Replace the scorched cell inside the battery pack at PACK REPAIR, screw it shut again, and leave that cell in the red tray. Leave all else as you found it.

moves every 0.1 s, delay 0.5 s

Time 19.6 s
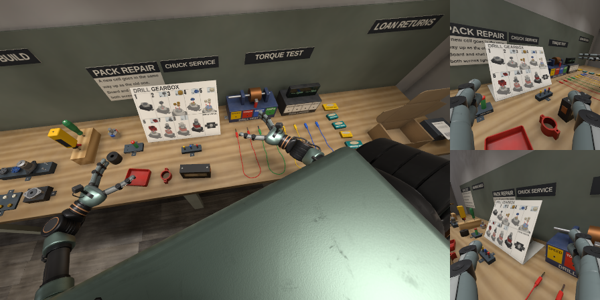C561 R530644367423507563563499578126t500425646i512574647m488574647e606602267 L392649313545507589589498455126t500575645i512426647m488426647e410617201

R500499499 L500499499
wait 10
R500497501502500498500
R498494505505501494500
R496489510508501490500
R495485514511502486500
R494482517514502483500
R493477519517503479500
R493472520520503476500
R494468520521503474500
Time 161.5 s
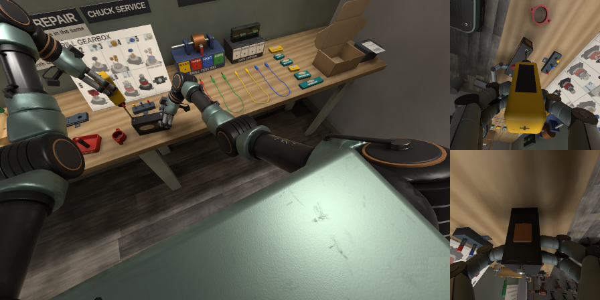C561 R426644373438578491524508403037t500471629i512525631m488525630e509590314 L400591365526592527429500570036t500527645i512474646m488475646e415566281

hold
hold
L501506498
hold
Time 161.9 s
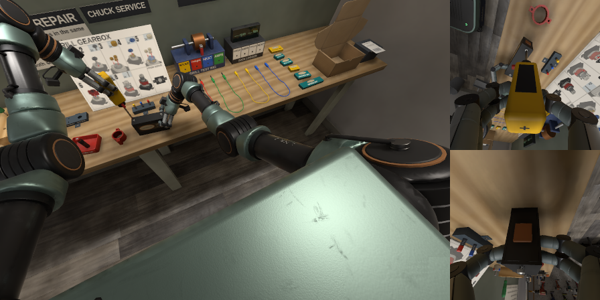C561 R426644373438578491524508403037t500471629i512525631m488525630e509590313 L400591365526592527429500570036t500527645i512474646m488475646e415566281

L501507498
hold
L501506498
hold
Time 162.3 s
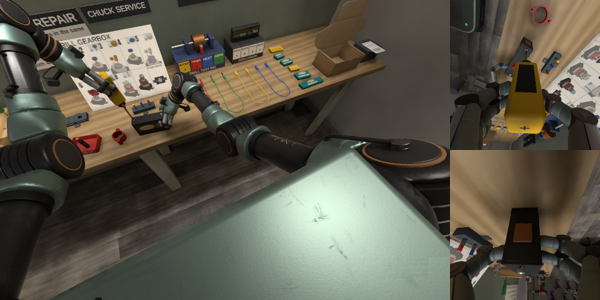C561 R426644373438578491524508403037t500471629i512525631m488525630e509590313 L400591365526592527429500570036t500527645i512474646m488475646e415566281

hold
L501506498
hold
hold
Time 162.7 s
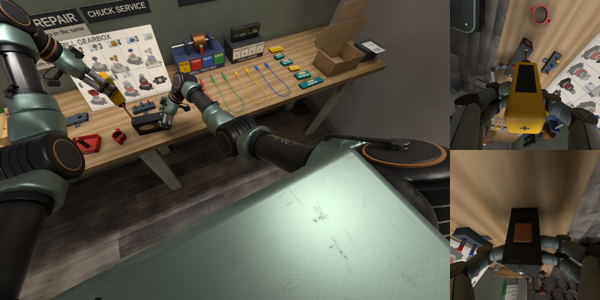C561 R426644373438578491524508403037t500471629i512525631m488525630e509590313 L400592365526592527429500570036t500527645i512474646m488475646e415566281

L501506498
hold
L501507498
hold
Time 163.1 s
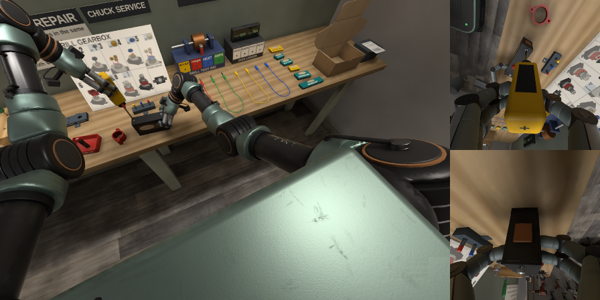C561 R426644373438578491524508403037t500471629i512525631m488525630e509590313 L400592365526592527429500570036t500527645i512474646m488475646e415566281

L501506498
hold
L501506498
hold
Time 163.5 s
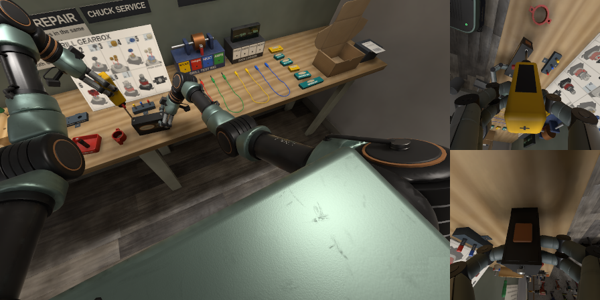C561 R426644373438578491524508403037t500471629i512525631m488525630e509590313 L400592365526592527429500570036t500527645i512474646m488475646e415566281

hold
hold
L502507498
hold
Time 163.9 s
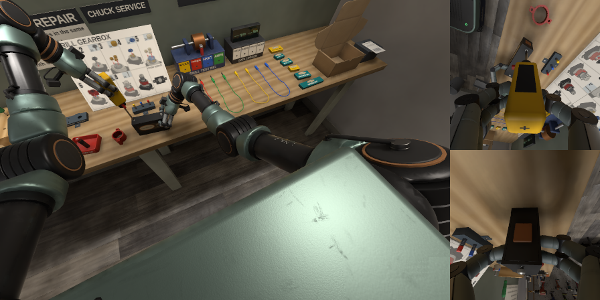C561 R426644373438578491524508403037t500471629i512525631m488525630e509590313 L400592365526593527428500570036t500527645i512474646m488475646e415566281

Rt500513496i500487495
hold
hold
L501504498
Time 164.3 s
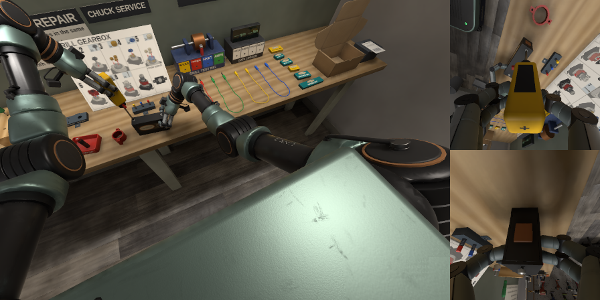C561 R426644373438578491524508403037t500472629i512526631m488525630e509591313 L400592365526592528428500569036t500527645i512474646m488475645e414566281

L501501498
L501500498499498500500
L502499498500495500500
L502498497500493500500
L501496497500492500500
L501494498500494500500
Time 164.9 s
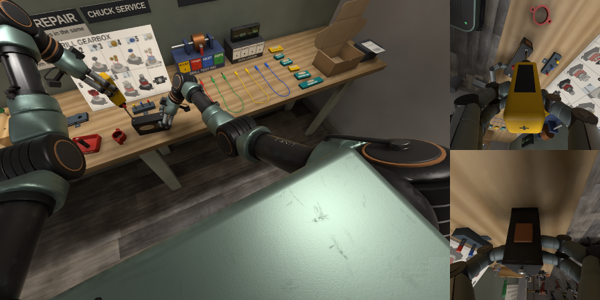C561 R426644373438578491524508403037t500472629i512526631m488525630e509591313 L400592366526593528427500569036t500527645i512474646m488475646e415566281

L501491499
L501489499
L504487499
L521486505500504500500
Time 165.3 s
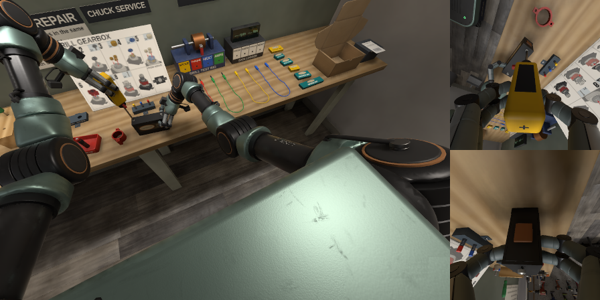C561 R426644373438578491524508403037t500472629i512526631m488525630e509591313 L400592365523593529421500561036t500527645i512474646m488474646e416569280

L541486511500508500500
L553489515500512500500
L553495514500512500500
L544497511501510500500
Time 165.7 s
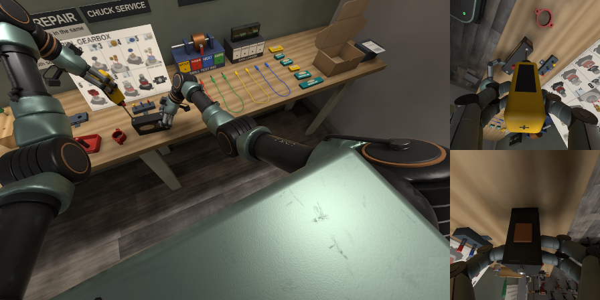C561 R427644373438578491524508403037t500472629i512525631m488525630e509591313 L400590365522593530419500558036t500527645i512474646m488474646e416569280

L534498507501508500500
L517498503500505501500
L507498500500502500500
hold
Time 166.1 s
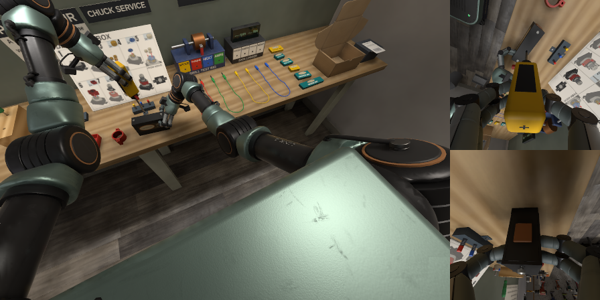C561 R426644373438578491524508403037t500472629i512525631m488525630e509591313 L417585370526593527427501568036t500527645i512474646m488474646e423564284

hold
hold
hold
L500499497
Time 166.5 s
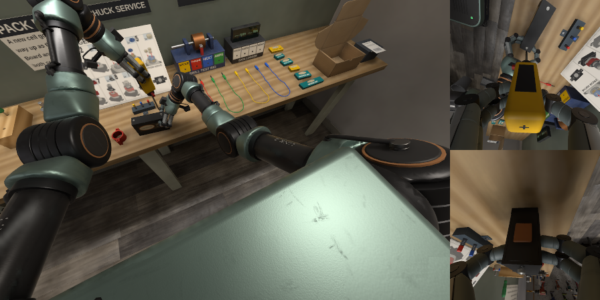C561 R426644373438578491524508403037t500472629i512525631m488525630e509591313 L429585373528593524434500575036t500527645i512474646m488474646e430560287

hold
hold
L500498498
hold
hold
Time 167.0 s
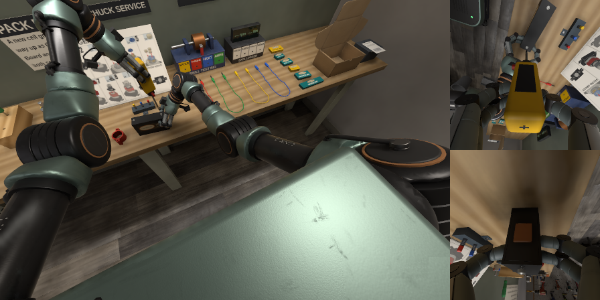C561 R426644373438578491524508403037t500472629i512525631m488525630e509591313 L429585373529593525434500575036t500527645i512474646m488474646e430560287

L501501498
L501508498500500501500
L501511498
L501508498
L501505498
L501505498
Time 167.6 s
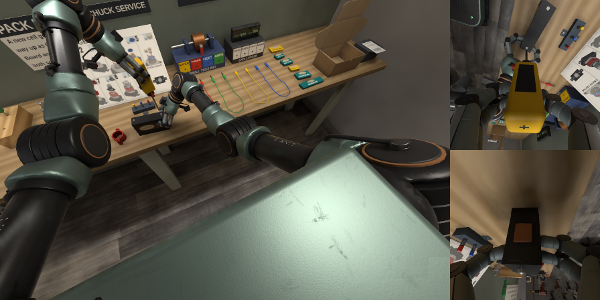C561 R426644373438578491524508403037t500472629i512525631m488525630e509591313 L428585373529593525434500575036t500527645i512474646m488474646e430560286

L501505498
L500505498
L500506497
L500506498
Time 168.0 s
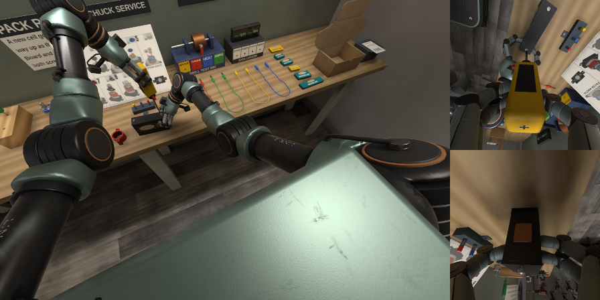C561 R426644373438578491524508403037t500472629i512525631m488525630e509591313 L428589373528593525434500575036t500527645i512474646m488474646e430563286

hold
L500506498
hold
L500506498
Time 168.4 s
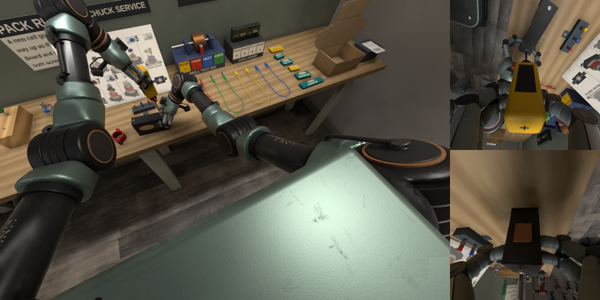C561 R426644373438578491524508403037t500471629i512525631m488525630e509591313 L428591374528593525434500575036t500527645i512474646m488474646e430564286

hold
hold
L500506498
hold
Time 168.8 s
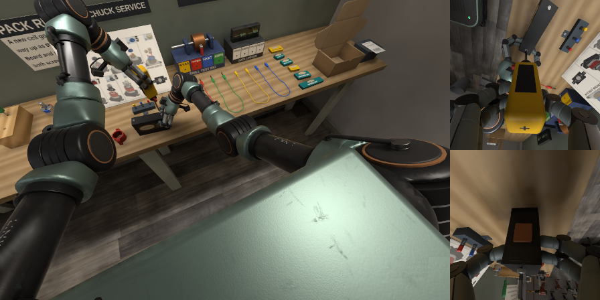C561 R426644373438578491524508403037t500471629i512525631m488525630e509590313 L428591374528593525434499575036t500527645i512474646m488475645e430564286

hold
hold
L500506498
hold
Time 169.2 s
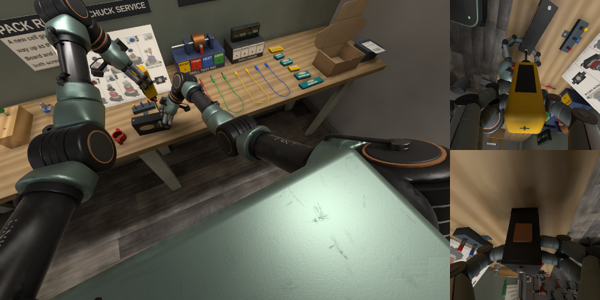C561 R426644373438578491524508403037t500471629i512525631m488525630e509590313 L428592374528593525434499575036t500527645i512474646m488475645e430564286

hold
L500506498
hold
hold
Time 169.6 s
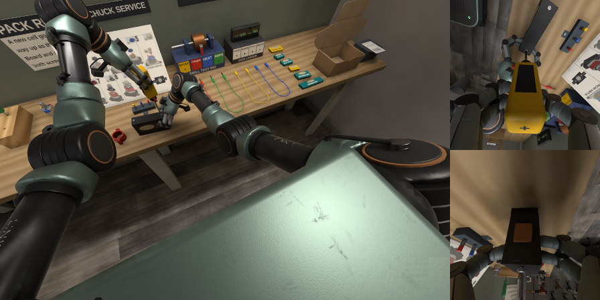C561 R426644373438578491524508403037t500471629i512525631m488525630e509590313 L428592374528593525434500575036t500527645i512474646m488475645e430564286

hold
L500506498
hold
hold
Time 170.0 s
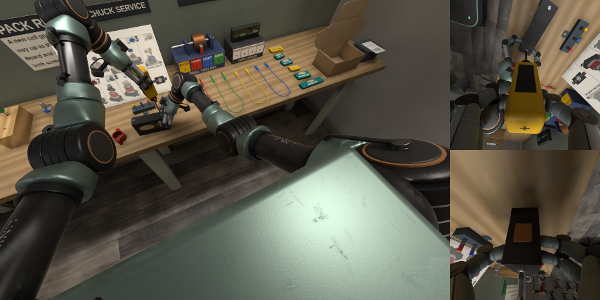C561 R426644373438578491524508403037t500471629i512525631m488525630e509590313 L428592374528593525434500575036t500527645i512474646m488475645e430564286

hold
L500506497
hold
hold
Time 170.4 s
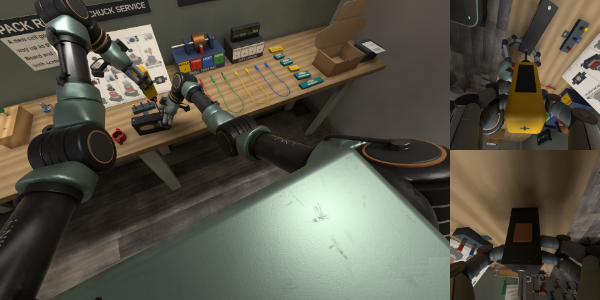C561 R426644373438578491524508403037t500471629i512525631m488525630e509590313 L428592374528593525434500575036t500527645i512474646m488475645e430564286

L501506498
hold
L500506498
L500506498
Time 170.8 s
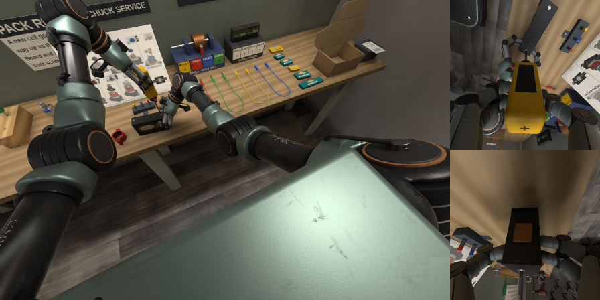C561 R426644373438578491524508403037t500471629i512525631m488525630e509590313 L428592374528593525434500575036t500527645i512474646m488475645e430565286

hold
hold
hold
L500507497t500475491i500523492m500520493
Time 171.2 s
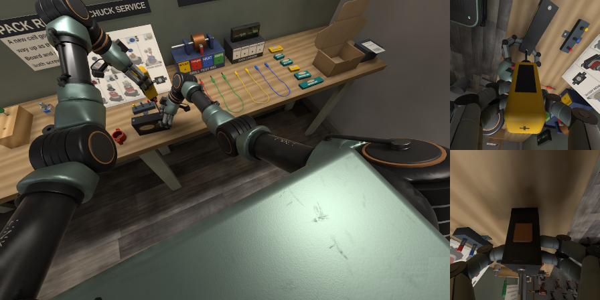C561 R426644373438578491524508403037t500471629i512525631m488525630e509590313 L428592374528593525434499575036t500527645i512474646m488475645e430565286

hold
hold
hold
hold
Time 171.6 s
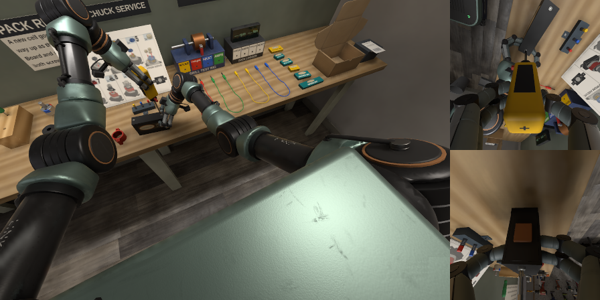C561 R426644373438578491524508403037t500471629i512525631m488525630e509591313 L428592374528593526433500574036t500527645i512473646m488475645e430565286

L500504497
L500501497499501500500
L500500497499498500500
L501499497500494501500
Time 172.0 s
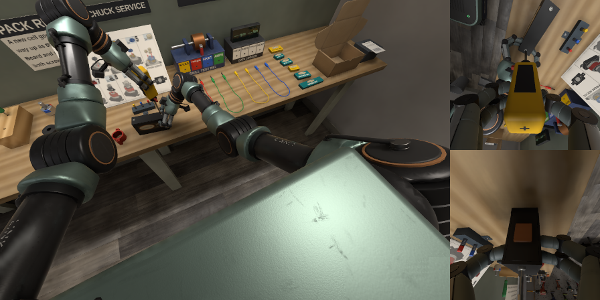C561 R426644373438578491524508403037t500471629i512525631m488525630e509591313 L428592374528593526433499574036t500527645i512474646m488475645e430565286

L501498497500492501500
L501496498500492500500
L501494498500494500500
L501491498500497500500
L501489498
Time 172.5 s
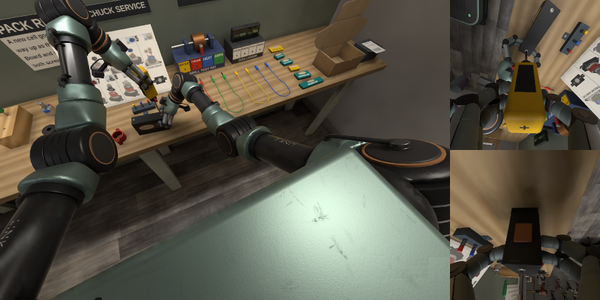C561 R426644373438578491524508403037t500471629i512525631m488525630e509591313 L428592373527593526430500572036t500527645i512474646m488475645e431565286

L500488498
hold
hold
hold
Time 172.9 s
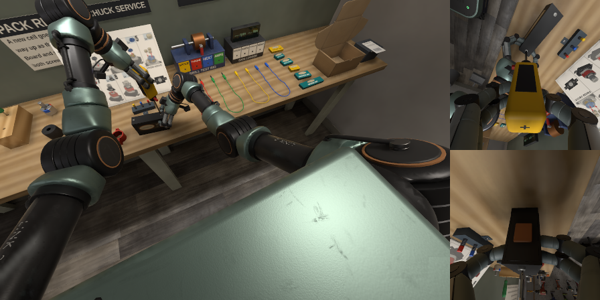C561 R426644373438578491524508403037t500471629i512525631m488525630e509591313 L429591373524593528423500564036t500527645i512474646m488475645e433568285

Rt500507498i500493498m500494498 L501482498
Rt500499500i500499500m500499500 L498467498500499500500
Rt500498500i500501500m500501500 L488466496500496500500
R501498498t500497500i500503500m500503500 L474476494500493500500
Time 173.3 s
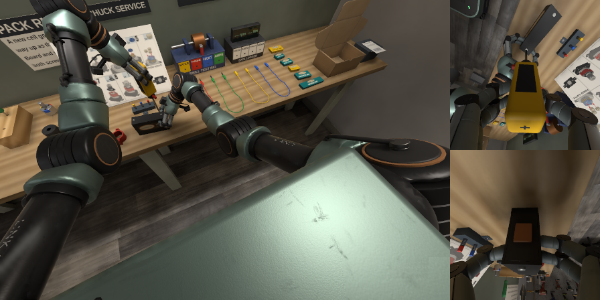C561 R426644373438578491524508403037t500471629i512525631m488525630e509591313 L428588373524593528423500564036t500527645i512474646m488475645e432566285

R505493499t500497501i500504500m500504500 L459487492500489499500
R509487500t500495503i500509504m500509504 L448494489499486499500
R512482500t500493506i500508505m500508505 L445501485499485499500
R513478499t500496504 L446503483500486499500
R515471500m500503502 L448505482500486499500
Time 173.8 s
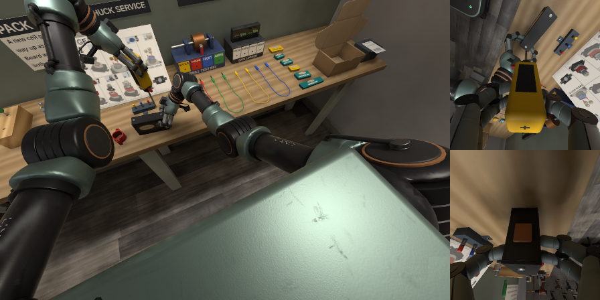C561 R426644373438578491524508403040t500469630i512526631m488526631e509591313 L426579373523593529422500562036t500527645i512474646m488475645e430560287

R517463501 L448506481499485500500
R516464500 L449506479499485500500
R514469498 L450507478500486500500
R511475491 L449507475500486501500
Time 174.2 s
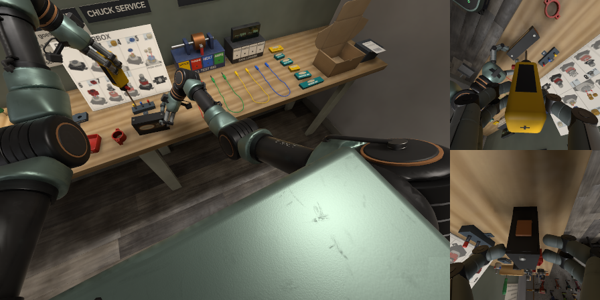C561 R430640373438578491524508403052t500464632i512534634m488533634e511593311 L406576369519593532411502546036t500527645i512474646m488475645e420559284

R508482485500500499500 L450506473500486501500
R505491487 L453505472500486501500
L453506470500486500500
L454505469500486501500
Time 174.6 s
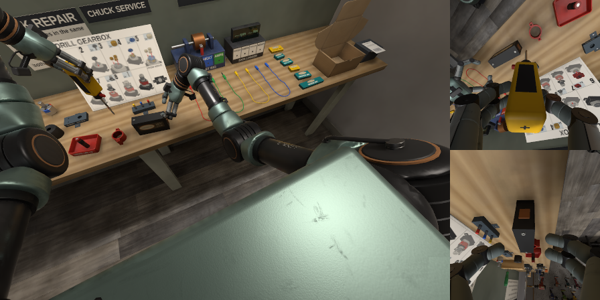C561 R436627374438578491524509403056t500463635i512536636m488536636e513595311 L384579362513593534404503527036t500527645i512474646m488475645e409562279

L456504469500486501500
L456504467500486501500
R501498499 L458503465500486501500
L459502463500486502500
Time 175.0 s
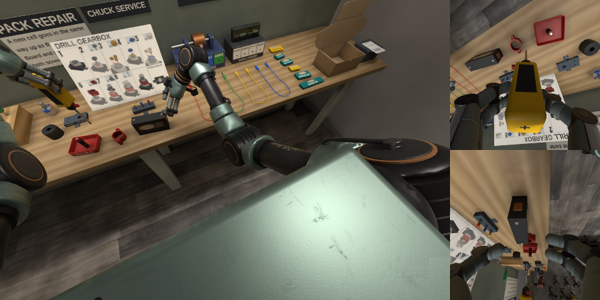C561 R439620370439579492524508403056t500463635i512536636m488536636e514598309 L363583352505593536400503507036t500527645i512474646m488475645e399565272

L461501463501487502500
L469501468501489502500
L477500475500491501500
L489498487500495501500
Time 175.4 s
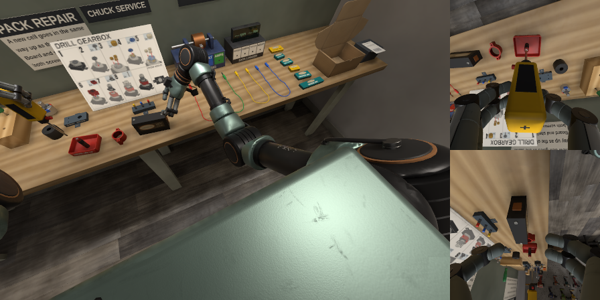C561 R439620370439579491524508403056t500463635i512536636m488536636e514598309 L342586339497593536401502486036t500527645i512474646m488475645e390567263

L498497495
hold
hold
hold
